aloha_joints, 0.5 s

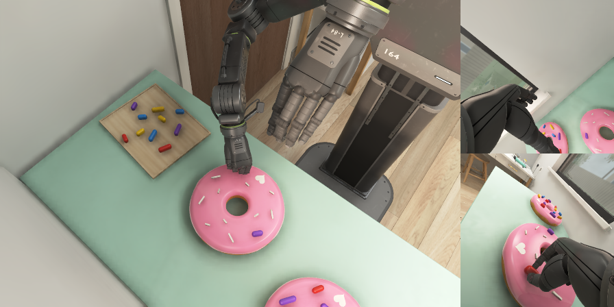R joints 10 52 -27 111 65 -58 -24, 439 -220 870, 0 0 -100, 60 80 0, 2, tips 13 29 104, 14 49 105, 6 38 53, -8 35 47, -18 34 43. L joints 147 -4 -120 72 120 -69 65, 515 -90 1325, 0 0 -100, -100 0 0, 81, tips 13 10 103, 18 -89 104, 3 -90 105, -11 -90 102, -24 -88 86. Torso joints 785. Base. Camera 783 14 1683, -38 -31 -87, -63 77 1
[2.562, -0.064, -2.089, 1.265, 2.097, -1.202, 1.137, 1.00, 0.013, 0.010, 0.103, 0.018, -0.089, 0.104, 0.003, -0.090, 0.105, -0.011, -0.090, 0.102, -0.024, -0.088, 0.086, 0.181, 0.907, -0.467, 1.943, 1.129, -1.014, -0.419, 0.03, 0.013, 0.029, 0.104, 0.014, 0.049, 0.105, 0.006, 0.038, 0.053, -0.008, 0.035, 0.047, -0.018, 0.034, 0.043, 0.785, 0.000, 0.000, 0.000]

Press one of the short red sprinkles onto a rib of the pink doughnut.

[2.561, -0.065, -2.090, 1.264, 2.097, -1.202, 1.136, 1.00, 0.013, 0.010, 0.103, 0.018, -0.089, 0.104, 0.003, -0.090, 0.105, -0.011, -0.090, 0.102, -0.024, -0.088, 0.086, 0.178, 0.902, -0.470, 1.933, 1.125, -1.006, -0.425, 0.00, 0.014, 0.040, 0.100, 0.015, 0.039, 0.101, 0.006, 0.038, 0.053, -0.008, 0.035, 0.048, -0.018, 0.034, 0.043, 0.785, 0.000, 0.000, 0.000]
